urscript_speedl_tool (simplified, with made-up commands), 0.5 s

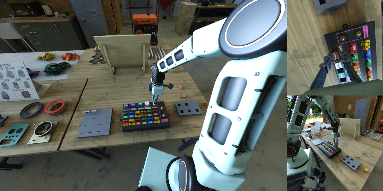R 80 564 415, 0 100 0, 9 0 -100, 26. Base. Camera 657, 0 77 64, 100 0 0

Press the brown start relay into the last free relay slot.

speedl(in_tool([0.000, 0.001, 0.035, 0.00, 0.00, -0.02]), a=5)
rq_move(254)
set_base([0.000, 0.000, 0.000])
